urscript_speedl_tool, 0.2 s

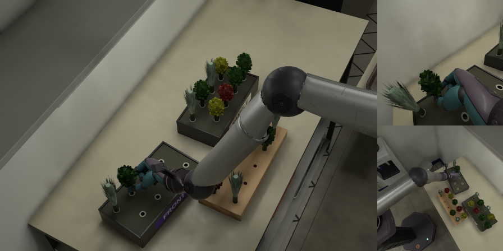R -223 1157 728, -78 61 -15, -16 4 99, 2, tips 15 34 124, 16 57 125, 7 44 66, -10 41 58, -21 39 53. Base. Camera 1257, -5 78 62, 100 6 0

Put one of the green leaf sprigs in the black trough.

speedl(in_tool([-0.037, -0.004, 0.026, 0.00, 0.00, 0.00]), a=5)
rq_move(255)
set_thumb([0.000, 0.000, 0.000])
set_index([0.000, 0.000, 0.000])
set_middle([0.000, 0.000, 0.000])
set_ring([0.000, 0.000, 0.000])
set_little([0.000, 0.000, 0.000])
set_base([0.000, 0.000, 0.00])
